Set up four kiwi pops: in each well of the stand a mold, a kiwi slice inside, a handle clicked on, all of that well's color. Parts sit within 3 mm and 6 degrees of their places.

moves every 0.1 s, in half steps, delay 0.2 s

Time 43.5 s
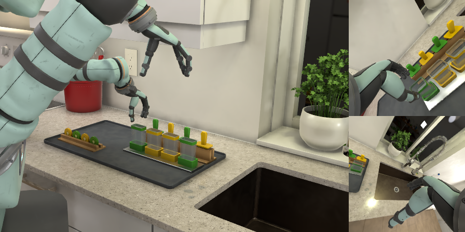C517 R499547491500600500596500527081t513490603i518589604m503590605e479503409 L474609599501600500442501419046t512491605i518432606m503431606e387571596

R495452495e488458502 L497450494e498422498
R497446494e488454500 L495444497502500498500e497428496
R499454496e492458501 L498452498e500444498
R500458498e494460503 L500458498e502456500
R502462500e494462503 L500460498e502460500
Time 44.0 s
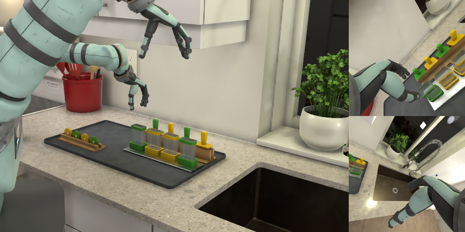C517 R498536490500600500596500527081t513490603i518589604m503590605e476494408 L473597598502600501442502419046t512491605i518432606m503431606e386554595

R502464498e496462503 L500462498e502462500
R499464496e498462502 L500462498e504460499
R497468496e498462502 L499468496e504462499
R499482496e501474504 L499482496500500502500e504474499
R500496498
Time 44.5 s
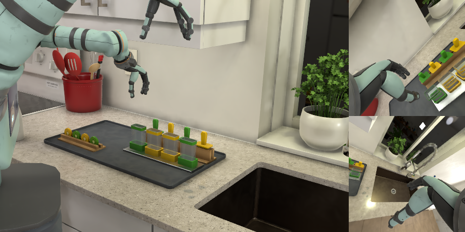C517 R499526491500600500596500527081t513490603i518589604m503590605e475483408 L474587599502600501442502419046t512491605i518432606m503431606e386541595

R500500498
hold
hold
hold
Li499498500m500501499
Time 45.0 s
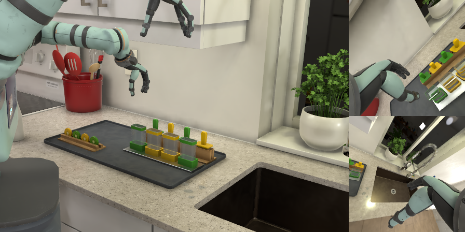C517 R499525491500600500596500527081t513490603i518589604m503590605e475479409 L474586599500600501442501419046t512491605i518432606m503431606e386538595

Lt500505501i498493501m500512494
Lt501512501i497486500m501523483
Lt500517499i496483498m501527469
Lt501514497i497487497m501519468
Lm501509476
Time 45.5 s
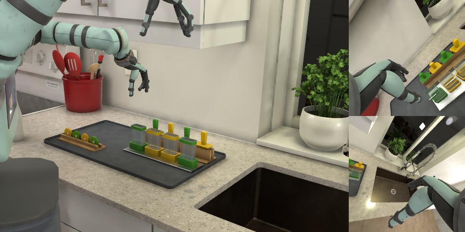C517 R499525491500600500596500527081t513490603i518589604m503590605e475479409 L474586599501600501442501419051t512499606i516421606m504450593e386538595

Lt500504499
L497496496
Lm500500498
hold
L497498496t500493501i499503501
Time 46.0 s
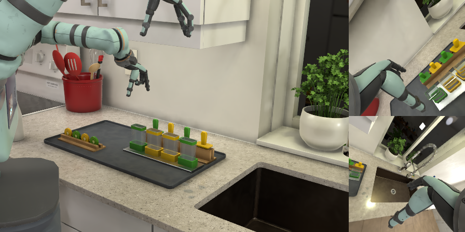C517 R499525491500600500596500527081t513490603i518589604m503590605e475479409 L474586599501600501442501419060t513510603i513412604m505464563e386538595

L487506498t500489501i499509501
L476516500t500488501i500512501
L464526500500500498500t500488500i500511500
L453536500t500488500i500510500
L441548502502500500500t500488500i500510500
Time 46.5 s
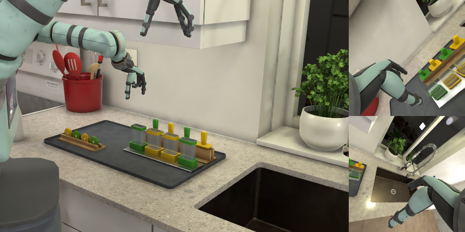C517 R499525491500600500596500527081t513490603i518589604m503590605e475479409 L469591599501600501442501419040t513497605i513425606m505464563e382534594

L434558504502500500500t500488500i500510500
L429560502t500490500i500511500
L429560502502498498500t500492500i500506500
L430560504t500498500i500506500
L432558504t500501500i500503500
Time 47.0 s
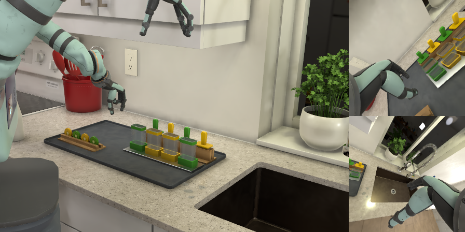C517 R499525491500600500596500527081t513490603i518589604m503590605e475479409 L451607600502600502442503419016t513481605i513440606m505464562e377521590

L440550503t500496499i500507499m500500499
L450540503502500500500t500498500i500502500m500499500
L464530500t500498500m500500501
L476518500m500500501
L486508498
